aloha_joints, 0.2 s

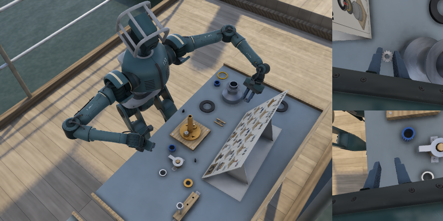R joints 104 81 -106 119 -61 76 -72, 338 -263 119, -14 48 -87, 96 27 0, 31. L joints 103 66 -120 77 -50 73 -94, 472 378 63, -3 -49 -87, -100 6 0, 24. Torso joints 371. Base. Camera 1083 -711 1458, -50 39 -78, 67 74 -7
[1.790, 1.150, -2.091, 1.352, -0.871, 1.277, -1.636, 0.21, 1.811, 1.409, -1.852, 2.083, -1.067, 1.329, -1.257, 0.28, 0.371, 0.000, 0.000, 0.000]

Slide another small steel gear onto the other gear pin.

[1.875, 1.180, -2.083, 1.529, -0.910, 1.249, -1.449, 0.13, 1.810, 1.409, -1.853, 2.082, -1.068, 1.329, -1.257, 0.28, 0.371, 0.000, 0.000, 0.000]
